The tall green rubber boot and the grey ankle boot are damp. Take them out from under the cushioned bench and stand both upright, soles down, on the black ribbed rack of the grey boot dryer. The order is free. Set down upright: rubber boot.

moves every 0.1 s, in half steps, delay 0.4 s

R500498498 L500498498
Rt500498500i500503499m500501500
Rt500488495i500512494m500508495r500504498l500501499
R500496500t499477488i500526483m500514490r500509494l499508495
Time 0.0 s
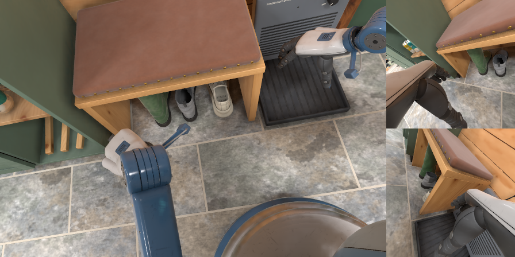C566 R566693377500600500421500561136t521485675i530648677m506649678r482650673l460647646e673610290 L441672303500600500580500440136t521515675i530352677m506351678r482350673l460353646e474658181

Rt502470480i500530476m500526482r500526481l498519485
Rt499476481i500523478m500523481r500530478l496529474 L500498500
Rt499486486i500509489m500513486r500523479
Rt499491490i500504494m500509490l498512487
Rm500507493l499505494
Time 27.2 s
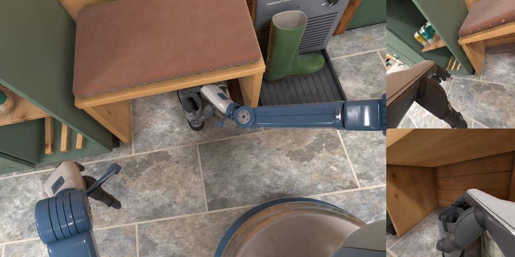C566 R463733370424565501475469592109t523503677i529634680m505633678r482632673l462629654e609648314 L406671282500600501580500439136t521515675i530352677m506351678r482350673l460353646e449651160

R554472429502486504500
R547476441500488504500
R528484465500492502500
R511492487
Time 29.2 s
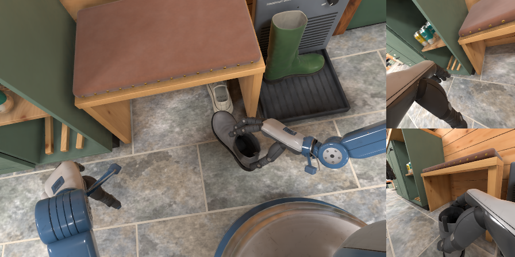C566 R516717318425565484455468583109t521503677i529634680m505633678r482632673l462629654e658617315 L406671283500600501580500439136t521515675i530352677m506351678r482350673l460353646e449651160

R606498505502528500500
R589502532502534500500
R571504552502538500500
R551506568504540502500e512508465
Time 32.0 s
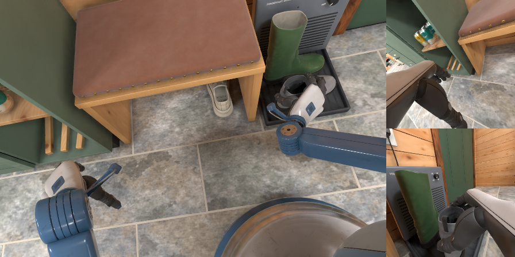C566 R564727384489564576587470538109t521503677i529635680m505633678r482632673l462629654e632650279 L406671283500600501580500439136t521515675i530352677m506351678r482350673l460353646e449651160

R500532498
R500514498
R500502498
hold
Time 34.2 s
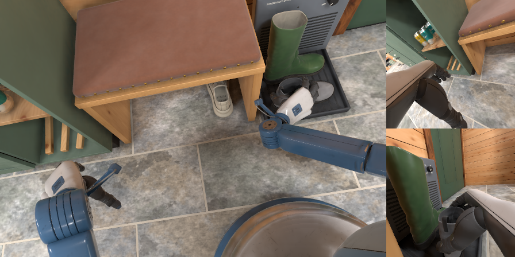C566 R563740389501564577592469525114t522501677i529637680m505635678r482633673l462630654e615657281 L406671283500600501580500439136t521515675i530352677m506351678r482350673l460353646e449651160

R496474461t500489498i501514494m500509499r501511499l498515493
R498452443500496500500i501512495l498511494
R501428438500490500500i501510495l499506497e564478465
R510410445502486500500i501508497e587464475
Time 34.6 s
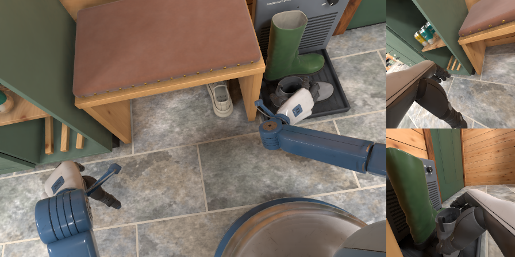C566 R563739388501564577591469525126t521494677i529643679m505641678r482640673l463632653e616656281 L406671282500600501580500439136t521515675i530352677m506351678r482350673l460353646e449651160

R516402461504482500500i500506497
R520408478502480500500i500502499
R522418486502480500500i500496501
R519434492502484500500i500495502e569456509
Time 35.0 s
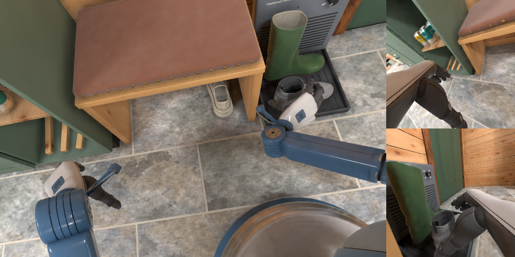C566 R563731378499565576591469528136t521483675i530651676m505650677r482651672l461646646e624654275 L406671283500600501580500439136t521515675i530352677m506351678r482350673l460353646e449651160

R515448496504488500500i500495502e551464511
R508470499
R504488500502496500500
R500496500
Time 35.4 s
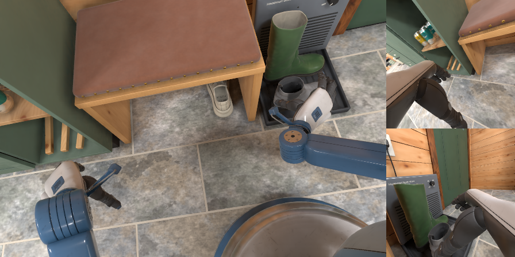C566 R566713372489565575587469539136t521483675i530655674m505650677r483651672l460648645e642645273 L406671282500600501580500439136t521515675i530352677m506351678r482350673l460353646e449651160

R500496500502500500500
hold
hold
hold
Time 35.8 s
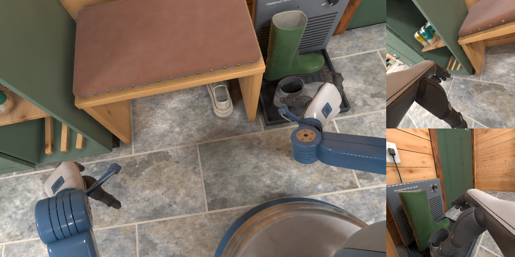C566 R568706371485564575584469544136t521483675i530650676m505650677r483651672l460648645e649639274 L406671283500600501580500439136t521515675i530352677m506351678r482350673l460353646e449651160

hold
hold
hold
hold
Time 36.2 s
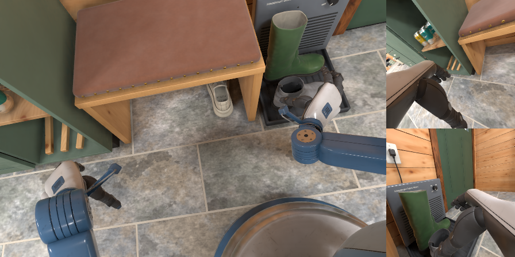C566 R568706371485564576584468544136t521483675i530650676m505650677r483651672l460648645e649640274 L406671283500600501580500439136t521515675i530352677m506351678r482350673l460353646e449651160

hold
hold
hold
hold
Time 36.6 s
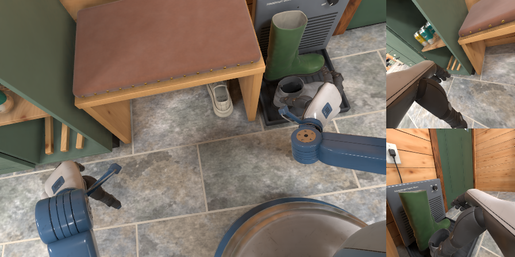C566 R568706371485564576584468544136t521483675i530650676m505650677r483651672l460648645e649640274 L406671283500600501580500439136t521515675i530352677m506351678r482350673l460353646e449651160

hold
hold
hold
hold
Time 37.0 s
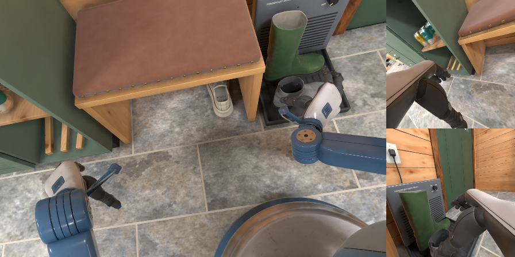C566 R568706371485564576584468544136t521483675i530650676m505650677r483651672l460648645e649640274 L406671283500600501580500439136t521515675i530352677m506351678r482350673l460353646e449651160

done
